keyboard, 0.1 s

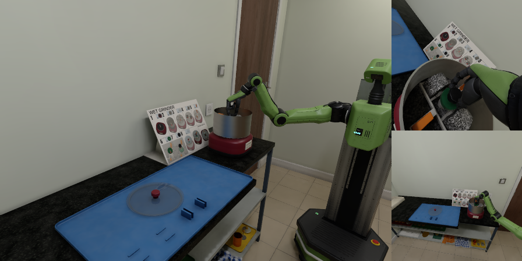R 221 345 1308, 0 100 0, -99 0 17, 8, tips -4 31 124, 33 62 125, 6 44 70, -10 41 62. Base. Camera 569, 1 33 95, 100 -3 0

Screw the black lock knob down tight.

> x8 thumb 2 -1 0
